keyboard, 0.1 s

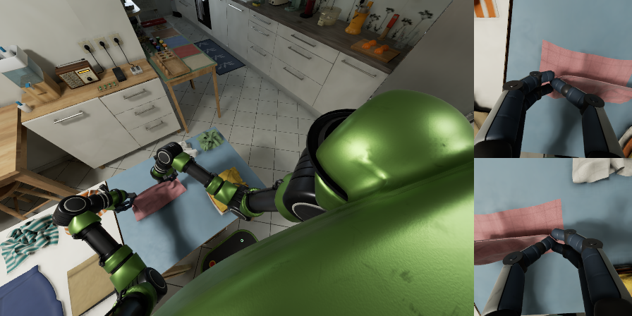R -337 733 334, -10 98 16, 81 -2 59, 0, tips 0 -5 143, 12 7 146, -12 3 144. L -496 732 209, -10 98 16, 71 -4 70, 0, tips 0 6 143, 12 -6 145, -12 -6 145. Base. Camera 1649, 0 85 53, 100 0 0

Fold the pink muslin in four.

R> a4 f4 w5 k1 L> a3 f4 w4
